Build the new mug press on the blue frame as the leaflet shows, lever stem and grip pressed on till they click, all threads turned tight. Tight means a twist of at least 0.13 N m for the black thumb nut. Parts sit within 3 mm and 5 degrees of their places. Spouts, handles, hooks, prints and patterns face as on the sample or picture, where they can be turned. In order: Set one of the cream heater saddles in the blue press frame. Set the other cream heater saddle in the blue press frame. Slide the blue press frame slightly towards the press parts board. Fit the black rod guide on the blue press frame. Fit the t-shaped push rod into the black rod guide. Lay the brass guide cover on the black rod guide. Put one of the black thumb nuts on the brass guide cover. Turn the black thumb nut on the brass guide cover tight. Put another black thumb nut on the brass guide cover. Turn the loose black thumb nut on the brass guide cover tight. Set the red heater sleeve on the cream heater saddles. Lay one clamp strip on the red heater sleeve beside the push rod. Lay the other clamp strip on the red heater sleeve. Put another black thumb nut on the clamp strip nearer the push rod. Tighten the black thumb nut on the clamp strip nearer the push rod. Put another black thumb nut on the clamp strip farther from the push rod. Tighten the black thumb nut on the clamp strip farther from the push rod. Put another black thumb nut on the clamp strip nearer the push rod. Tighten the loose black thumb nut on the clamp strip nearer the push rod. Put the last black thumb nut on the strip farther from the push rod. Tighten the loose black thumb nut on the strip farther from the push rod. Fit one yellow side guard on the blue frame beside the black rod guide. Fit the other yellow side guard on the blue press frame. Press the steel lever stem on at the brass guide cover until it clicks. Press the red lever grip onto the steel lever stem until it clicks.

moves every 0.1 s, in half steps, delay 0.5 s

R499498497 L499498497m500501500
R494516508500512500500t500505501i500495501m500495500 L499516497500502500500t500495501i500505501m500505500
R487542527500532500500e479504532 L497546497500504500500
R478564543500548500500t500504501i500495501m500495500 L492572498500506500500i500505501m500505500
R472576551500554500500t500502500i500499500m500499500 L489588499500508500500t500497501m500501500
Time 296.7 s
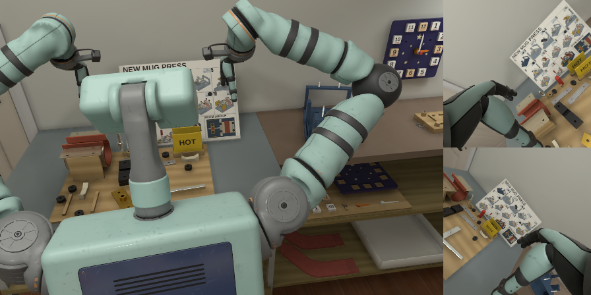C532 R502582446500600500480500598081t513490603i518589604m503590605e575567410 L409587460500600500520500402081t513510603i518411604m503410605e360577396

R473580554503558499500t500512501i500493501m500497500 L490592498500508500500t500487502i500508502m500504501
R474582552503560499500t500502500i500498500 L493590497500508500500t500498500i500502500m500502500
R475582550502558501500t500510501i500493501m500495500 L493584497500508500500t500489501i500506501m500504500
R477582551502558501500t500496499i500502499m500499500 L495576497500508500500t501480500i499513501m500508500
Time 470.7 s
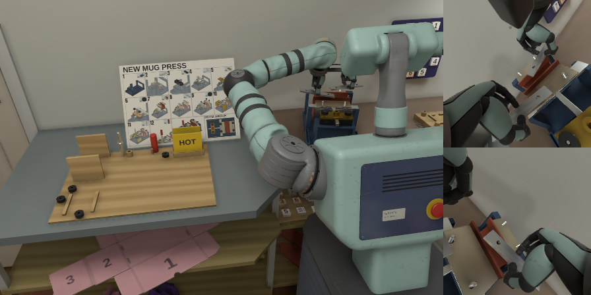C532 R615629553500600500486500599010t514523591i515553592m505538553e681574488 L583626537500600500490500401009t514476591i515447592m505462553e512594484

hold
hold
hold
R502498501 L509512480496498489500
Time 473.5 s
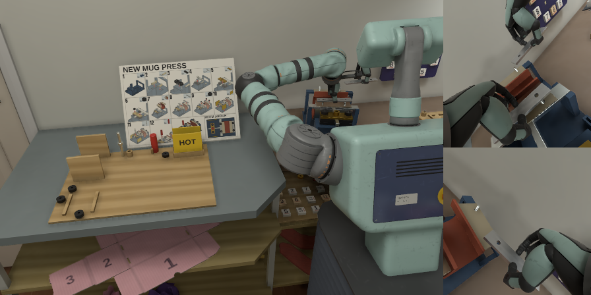C532 R628628561500600501489499599010t514523591i515553592m505538553e693574496 L598637540514599494488495401010t516476590i515446592m505462553e518602496

hold
L500492496
L499494497
hold
hold
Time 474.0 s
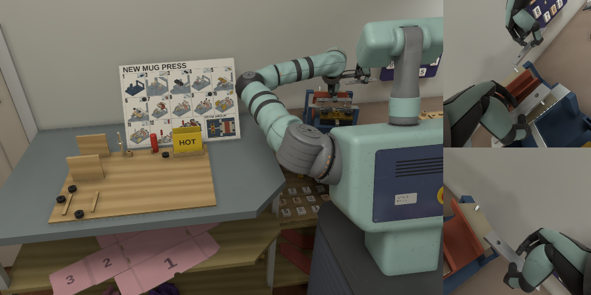C532 R628628562500600500489500599010t514523591i515553592m505538553e693574496 L598636540513599493488495401010t516476591i515447592m505462553e518602496

hold
L499498497498506499500
L498500499498510499500t499492497
L498500499498506499500
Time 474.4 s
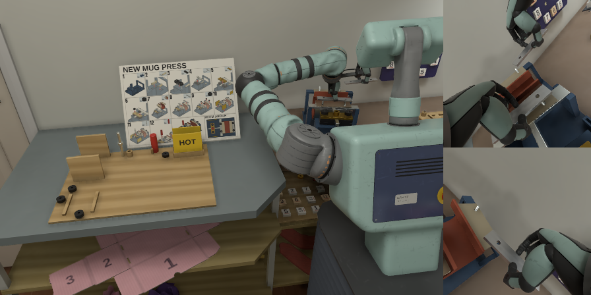C532 R628628561500600501489499599010t514523591i515553592m505538553e693574496 L598635540513599494488495401010t516476591i515447592m505462553e518601496

L499502497
L499504497
L499504497
L499504497
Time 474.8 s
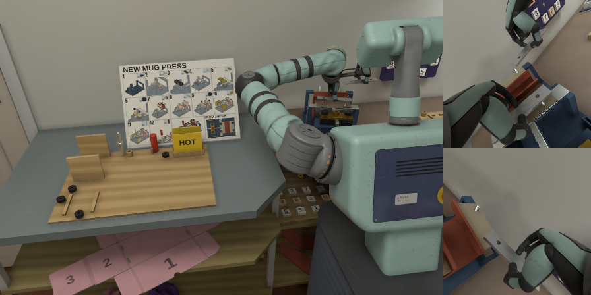C532 R628628561500600501489500599010t514523591i515553592m505538553e693574496 L598636540514599492485494401010t516476591i515447592m505462553e518601496

L499504497
hold
hold
hold
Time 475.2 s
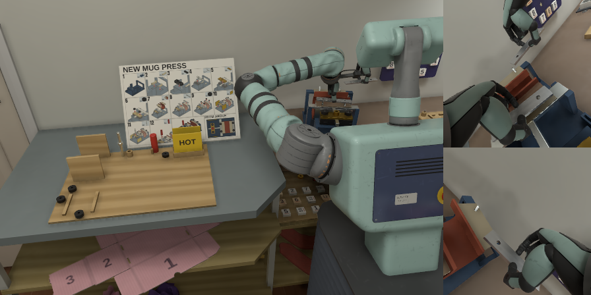C532 R628628561500600500489500599010t514523591i515553592m505538553e693574496 L598637540514599491484494402010t514476591i515447592m505462553e518603496

L499504497
L499510497500502500500
L499510497
L499506497
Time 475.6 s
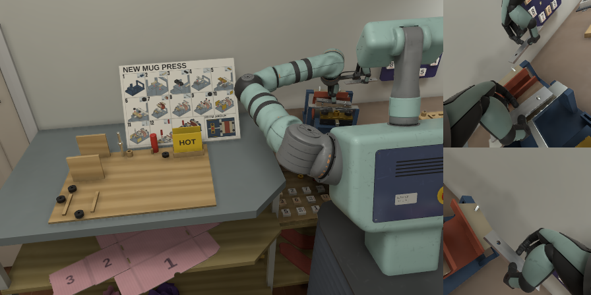C532 R628628561500600500489500599010t514523591i515553592m505538553e693574496 L598638540514599491484494402010t514476591i515447592m505462553e518603496

L499502497
hold
hold
L501500498t500496498i500504498
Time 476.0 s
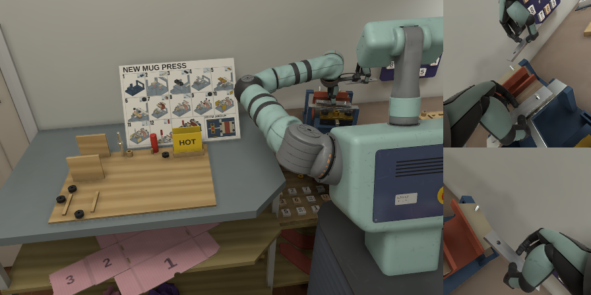C532 R628628561500600500489500599010t514523591i515553592m505538553e693574496 L598640540513599491483494402010t514476591i515447592m505462553e517604496

Lt500500501i500501500
Lt500501500i500499500
Lt500502500i500498500
Lt500503500i500497500
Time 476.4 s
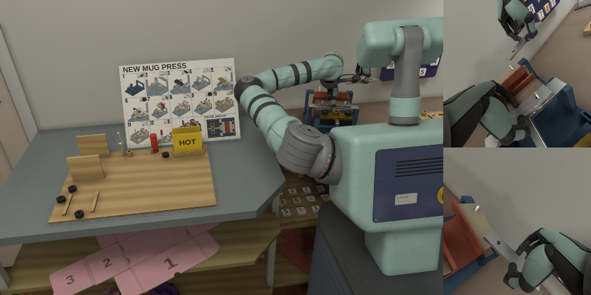C532 R628628561500600501489500599010t514523591i515553592m505538553e693574496 L598640540513599491483494402010t514476591i515447592m505462553e517605496

Lt500504501i500496500
Lt499505500i499492500m500501503
Lt500503500i499491500m500500505
Li499491500m500500505
Li499492500m500500505
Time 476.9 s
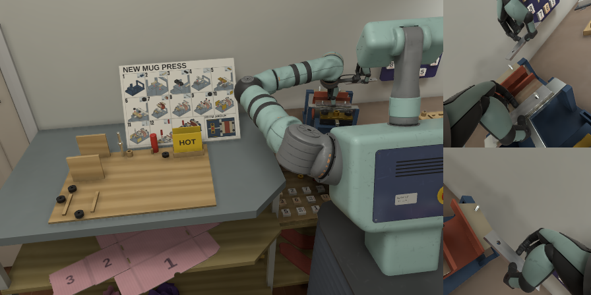C532 R628628561500600500489500599010t514523591i515553592m505538553e693574496 L598641540513599491483494402011t514478591i515446592m505462553e518605496

Li499493500m500501504
Lm500501504
Li499493501
hold
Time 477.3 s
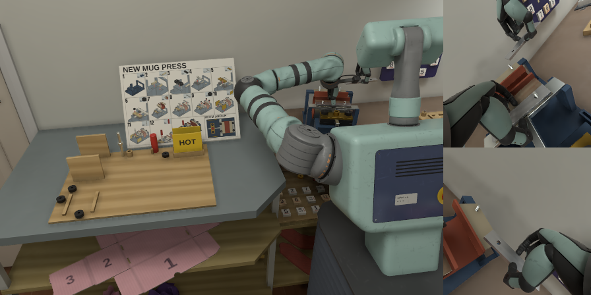C532 R628628561500600501489499599010t514523591i515553592m505538553e693574496 L598641539514599492483494402018t514482591i514442591m505463556e517605496

hold
L499478502
R496498500 L496456500499498502500i499493502
R476500509500506500500 L485442484502500505500
